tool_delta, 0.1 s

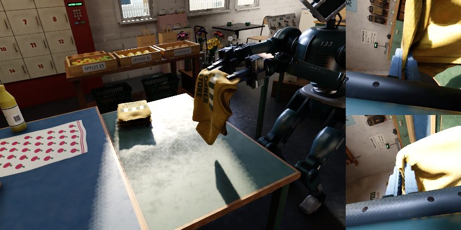R 138 289 913, -81 16 -57, 16 99 6, 7. L 192 290 788, -95 17 -26, 15 99 7, 7. Base. Camera 618, -3 47 88, 100 7 0

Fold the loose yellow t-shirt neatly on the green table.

R491492521501499499497 L485491516501500501497 B500500500
